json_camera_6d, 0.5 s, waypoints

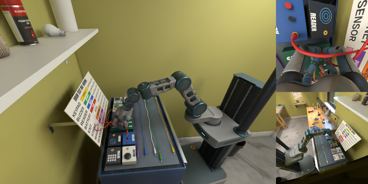R -137 222 845, -41 78 47, -70 -61 38, 14, tips 0 -17 156, 16 0 156, 0 16 156, -16 0 156. Base. Camera 1676, -1 -83 -55
{"arm": {"position": [-0.137, 0.222, 0.845], "rotation": [-0.583, 0.173, -0.794, -0.699, -0.605, 0.381], "gripper": 0.014, "thumb": [0.000, -0.017, 0.156], "index": [0.016, 0.000, 0.156], "middle": [0.000, 0.016, 0.156], "ring": [-0.016, 0.000, 0.156]}, "base": [0.000, 0.000, 0.000]}

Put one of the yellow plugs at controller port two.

{"arm": {"position": [-0.102, 0.180, 0.831], "rotation": [-0.533, 0.221, -0.817, -0.745, -0.580, 0.329], "gripper": 0.021, "thumb": [0.000, -0.019, 0.157], "index": [0.021, 0.000, 0.158], "middle": [0.000, 0.021, 0.158], "ring": [-0.019, 0.000, 0.157]}, "base": [0.000, 0.000, 0.000]}
